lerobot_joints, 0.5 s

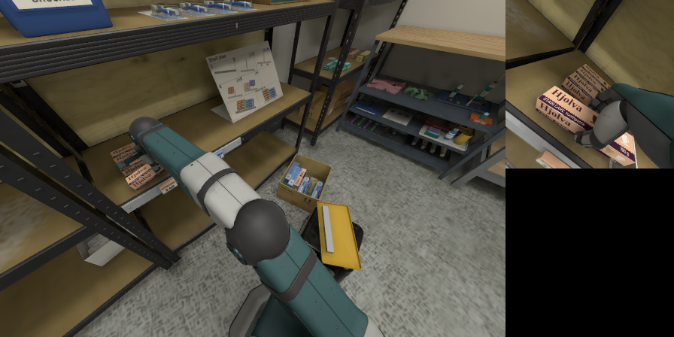R joints -83 47 47 46 4, 129 750 674, -3 5 -100, 17 99 4, 40, tips 16 19 124, 21 73 125, 4 74 126. Torso joints 179. Base. Head 35 49. Camera 4 219 1129, 54 38 -75, 58 -81 0
{"j1.pos": -83.5, "j2.pos": 46.9, "j3.pos": 47.4, "j4.pos": 46.3, "j5.pos": 3.7, "grip.pos": 41, "thumb_x.pos": 15.7, "thumb_y.pos": 18.5, "thumb_z.pos": 124.2, "index_x.pos": 20.8, "index_y.pos": 73.1, "index_z.pos": 125.2, "middle_x.pos": 4.4, "middle_y.pos": 73.6, "middle_z.pos": 125.5, "t1.pos": 179.3, "forward.pos": 0.0, "left.pos": 0.0, "turn_left.pos": 0.0, "pan.pos": 35.4, "tilt.pos": 48.6}

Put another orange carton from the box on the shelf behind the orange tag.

{"j1.pos": -83.4, "j2.pos": 46.9, "j3.pos": 50.6, "j4.pos": 43.1, "j5.pos": 3.7, "grip.pos": 46, "thumb_x.pos": 15.9, "thumb_y.pos": 15.0, "thumb_z.pos": 124.2, "index_x.pos": 20.8, "index_y.pos": 76.4, "index_z.pos": 125.2, "middle_x.pos": 4.9, "middle_y.pos": 76.7, "middle_z.pos": 125.5, "t1.pos": 179.3, "forward.pos": -0.3, "left.pos": 0.0, "turn_left.pos": 0.0, "pan.pos": 35.4, "tilt.pos": 48.6}
